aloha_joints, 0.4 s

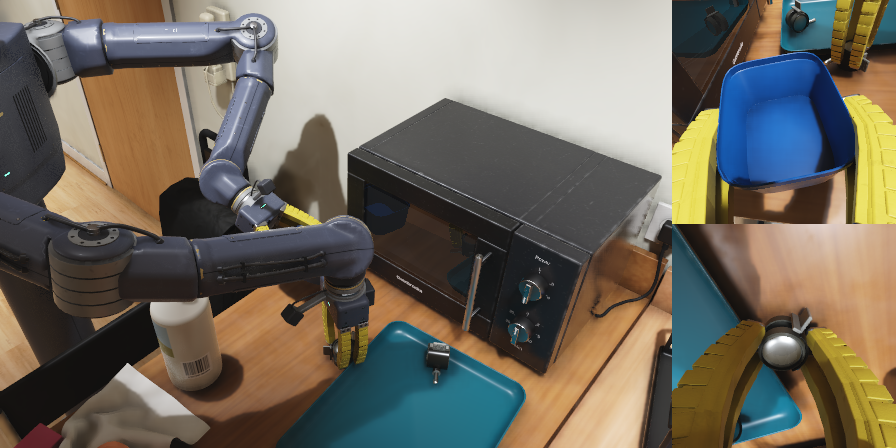R joints 88 20 -102 57 -113 93 -21, 756 -189 943, 0 0 -100, -50 87 0, 34. L joints 92 22 -123 115 21 -75 -46, 655 -10 995, 83 -38 -40, -42 -91 0, 90. Camera 861 -839 1738, -14 78 -62, 99 17 -1
[1.599, 0.381, -2.147, 2.015, 0.361, -1.309, -0.811, 0.82, 1.530, 0.355, -1.782, 0.997, -1.969, 1.628, -0.374, 0.31]

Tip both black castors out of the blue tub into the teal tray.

[1.599, 0.381, -2.146, 2.016, 0.361, -1.309, -0.811, 0.78, 1.530, 0.355, -1.782, 0.997, -1.969, 1.628, -0.374, 0.24]
